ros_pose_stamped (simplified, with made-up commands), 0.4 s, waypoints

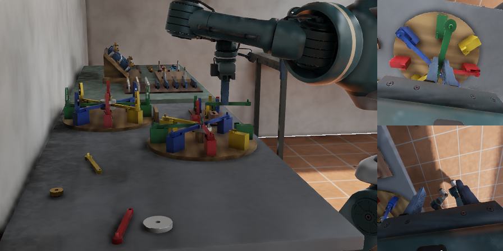R 499 -236 178, 1 0 -100, -46 -89 0, 69. L 458 122 137, 0 1 -100, -82 57 1, 11. Base. Camera -636 1100 427, 77 -59 -24, -61 -79 0
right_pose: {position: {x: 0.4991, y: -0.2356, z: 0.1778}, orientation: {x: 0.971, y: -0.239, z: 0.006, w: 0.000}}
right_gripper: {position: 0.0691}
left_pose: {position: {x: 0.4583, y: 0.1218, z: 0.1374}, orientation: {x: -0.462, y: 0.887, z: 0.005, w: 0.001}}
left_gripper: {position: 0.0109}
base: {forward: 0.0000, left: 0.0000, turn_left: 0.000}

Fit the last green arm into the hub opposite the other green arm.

right_pose: {position: {x: 0.4990, y: -0.2351, z: 0.1780}, orientation: {x: 0.971, y: -0.239, z: 0.006, w: 0.000}}
left_pose: {position: {x: 0.4597, y: 0.1152, z: 0.0898}, orientation: {x: -0.513, y: 0.858, z: 0.001, w: 0.003}}
left_gripper: {position: 0.0000}
base: {forward: 0.0000, left: -0.0001, turn_left: 0.000}
